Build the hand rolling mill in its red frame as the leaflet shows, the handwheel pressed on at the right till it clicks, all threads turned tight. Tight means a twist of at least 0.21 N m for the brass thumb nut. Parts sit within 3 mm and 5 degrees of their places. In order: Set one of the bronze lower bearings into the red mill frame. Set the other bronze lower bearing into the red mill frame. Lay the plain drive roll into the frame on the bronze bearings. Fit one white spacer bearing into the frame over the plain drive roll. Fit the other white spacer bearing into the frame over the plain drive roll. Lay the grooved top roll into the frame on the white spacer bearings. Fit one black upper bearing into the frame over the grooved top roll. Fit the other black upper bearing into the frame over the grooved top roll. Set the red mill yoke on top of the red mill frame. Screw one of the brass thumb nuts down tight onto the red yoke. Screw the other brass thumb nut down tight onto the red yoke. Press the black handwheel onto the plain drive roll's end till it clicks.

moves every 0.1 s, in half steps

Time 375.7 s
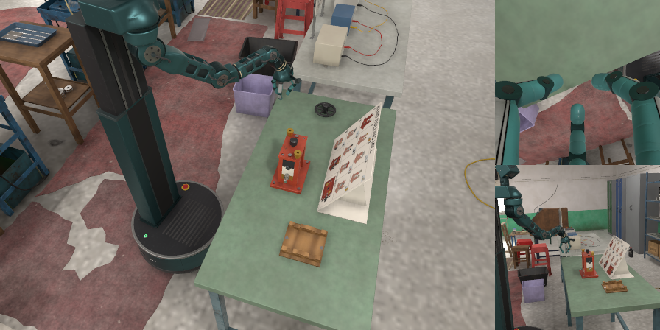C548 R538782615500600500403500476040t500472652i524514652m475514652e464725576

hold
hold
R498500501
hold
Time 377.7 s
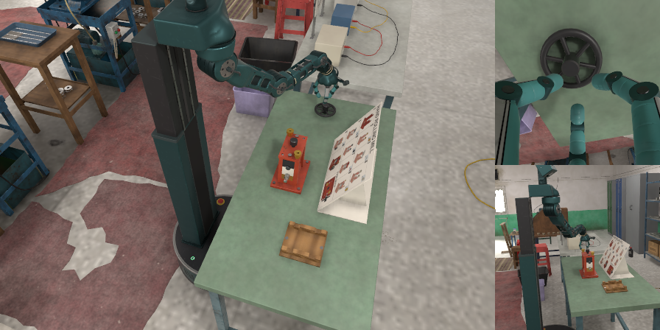C548 R589784608500600500409500459040t500472652i524514652m475514652e523725558

B522500506
R504502495500500500500 B510500503
R497500499
hold
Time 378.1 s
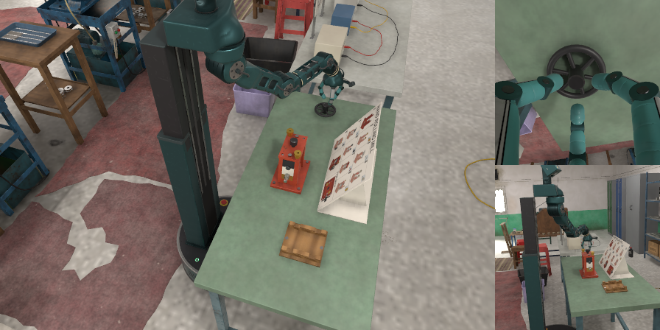C548 R595784607500600500409500458040t500472652i524514652m475514652e529725556

R491496505
hold
hold
hold
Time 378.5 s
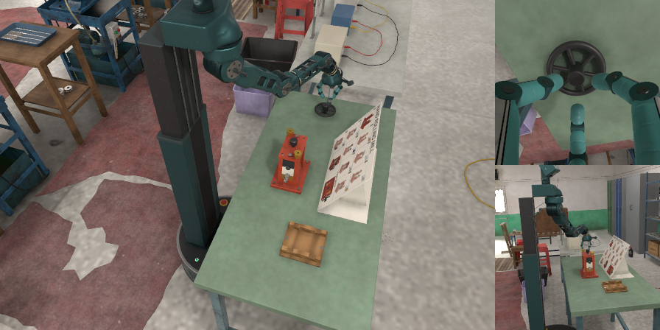C548 R594784607500600500409500458040t500472652i524514652m475514652e528725556

hold
hold
R493512504
R493526507500498500500
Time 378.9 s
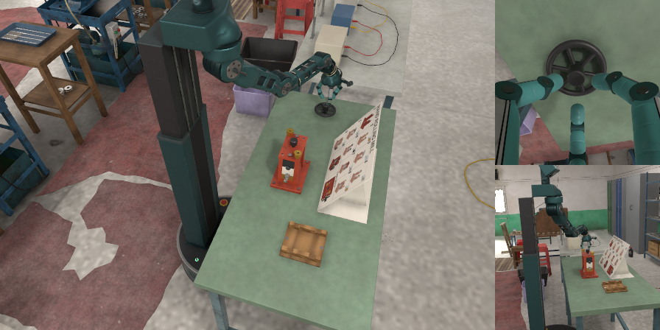C548 R593785608500600500409500458040t500472652i524514652m475514652e528725556

R494532509
R495528508500498500500
hold
R497504499
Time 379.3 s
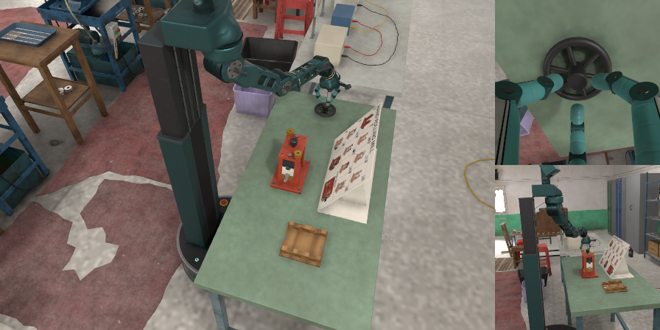C548 R592790609500600500410500457040t500472652i524514652m475514652e528724558

hold
hold
hold
hold
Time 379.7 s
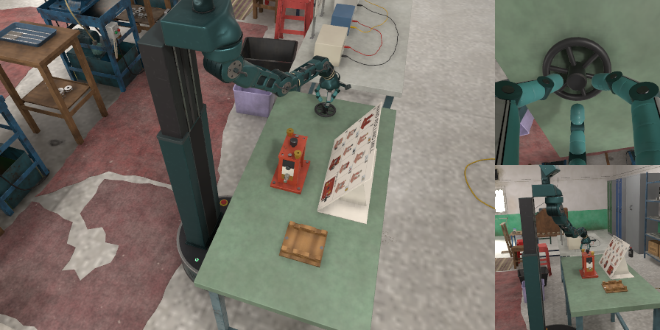C548 R592790609500600500410500457040t500472652i524514652m475514652e528724557

R503500501
R504500500
hold
R502498499
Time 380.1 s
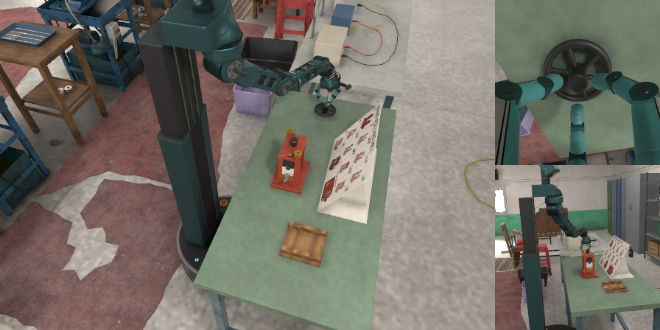C548 R593791609500600500410500457040t500472652i524514652m475514652e529724558

hold
hold
R500518500
R500536500
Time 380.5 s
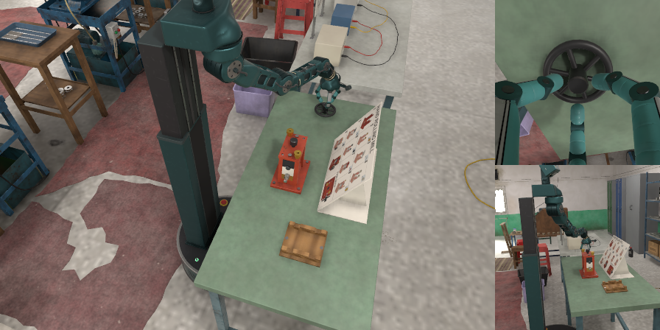C548 R593792609500600500410500457040t500472652i524514652m475514652e529723558

R500540500
R500536500
R500522500
hold
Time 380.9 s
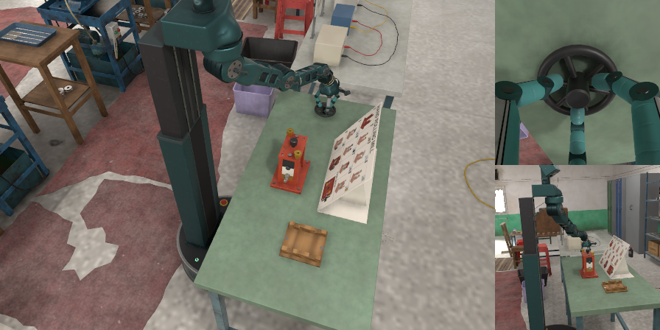C548 R593799609500600500410500457040t500472652i524514652m475514652e531719560

hold
Rt500502500i498499500m502499500
Rt500504500i496497500m504498500
hold
Rt500504500i496497500m504498500
